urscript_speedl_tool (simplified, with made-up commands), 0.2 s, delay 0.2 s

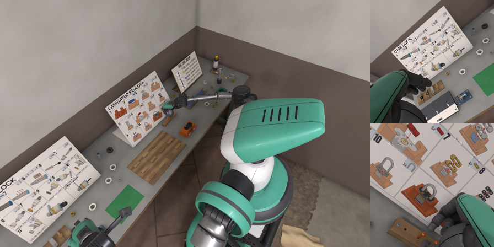R -114 1059 946, -2 100 3, -82 -3 57, 6, tips 15 32 124, 15 62 125, 6 43 74, -10 40 66, -21 39 60. L -276 746 157, 0 100 0, 82 0 -57, 96, tips 15 12 123, 21 -106 124, 4 -106 125, -13 -107 122, -28 -104 102. Base. Camera 1127, 0 77 64, 100 0 0

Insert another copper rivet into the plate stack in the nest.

right: speedl(in_tool([0.000, 0.000, 0.000, 0.00, 0.00, 0.00]), a=5)
right: rq_move(238)
right: set_thumb([0.000, 0.000, 0.000])
right: set_index([0.000, 0.000, 0.000])
right: set_middle([0.000, 0.000, 0.000])
right: set_ring([0.000, 0.000, 0.000])
right: set_little([0.000, 0.000, 0.000])
left: speedl(in_tool([0.000, 0.000, 0.000, 0.00, 0.00, 0.00]), a=5)
left: rq_move(0)
left: set_thumb([0.000, 0.000, 0.000])
left: set_index([0.000, 0.000, 0.000])
left: set_middle([0.000, 0.000, 0.000])
left: set_ring([0.000, 0.000, 0.000])
left: set_little([0.000, 0.000, 0.000])
set_base([0.000, 0.000, 0.00])
